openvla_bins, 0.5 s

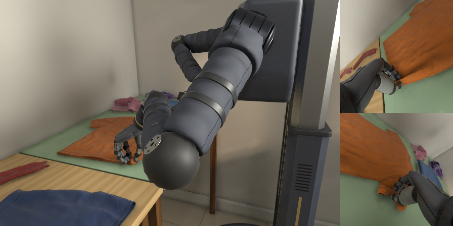R 37 64 1039, 3 95 31, -75 -18 63, 6, tips 15 36 125, 21 57 125, 4 57 125, -12 56 122, -28 58 109. L -125 147 806, 3 95 31, 94 7 -32, 7, tips 15 -33 124, 21 -55 126, 4 -56 125, -12 -57 122, -28 -59 109. Base. Camera 1201, -4 -95 -31

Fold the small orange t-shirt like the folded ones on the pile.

124 127 131 128 128 128 0 128 130 128 128 123 128 128 122 128 128 122 128 129 122 128 124 128 129 128 128 128 0 128 127 128 128 132 127 128 134 128 128 134 128 128 134 128 128 128 128
